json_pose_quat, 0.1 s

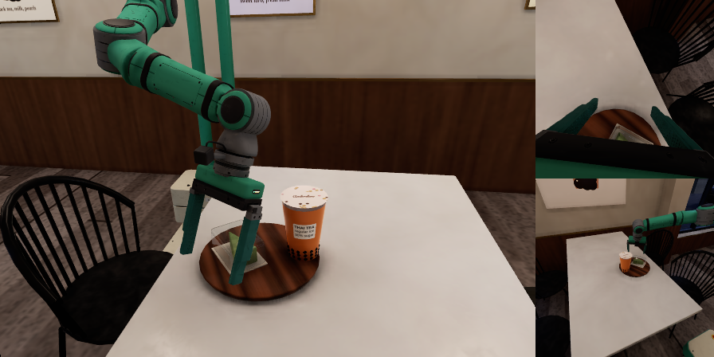R 761 377 823, 34 -20 -92, -49 -87 1, 122. Camera 1274 594 1249, -88 -18 -43, -18 98 -3
{"arm": {"position": [0.761, 0.377, 0.823], "rotation": [0.056, 0.947, -0.249, 0.195], "gripper": 0.122}}

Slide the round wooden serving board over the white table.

{"arm": {"position": [0.764, 0.380, 0.798], "rotation": [0.054, 0.947, -0.246, 0.200]}}
